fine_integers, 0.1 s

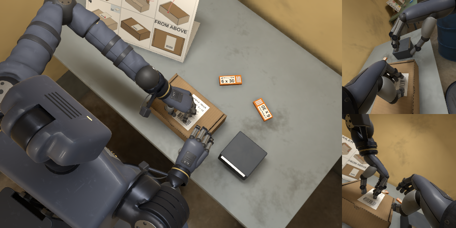R 350 -151 161, 67 18 -72, 74 -6 67, 38, tips 15 21 124, 21 74 126, 4 73 126, -13 73 122, -28 75 110. L 391 -68 111, -8 -9 -99, -38 92 -5, 24, tips 12 -25 121, 24 -64 129, 2 -64 126, -12 -64 122, -29 -67 110. Base. Camera 32 -281 1332, 27 19 -94, 58 -82 0
34971,-15103,16069,18331,18608,9053,3794,1494,2055,12432,2109,7369,12567,384,7330,12579,-1256,7262,12195,-2783,7515,10957,39119,-6811,11123,5902,-29893,1054,2389,1198,-2524,12147,2359,-6414,12875,227,-6413,12612,-1244,-6372,12246,-2877,-6673,11049,0,0,0

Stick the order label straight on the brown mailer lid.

34918,-15075,16086,18321,18604,9052,4010,1504,1936,12429,2106,7451,12564,387,7409,12576,-1255,7425,12193,-2784,7705,10961,39089,-3824,14564,5900,-29871,1041,4354,1240,-1550,12228,2257,-7574,12740,298,-7400,12567,-1240,-7515,12167,-2767,-7589,10938,-9,-2,-2
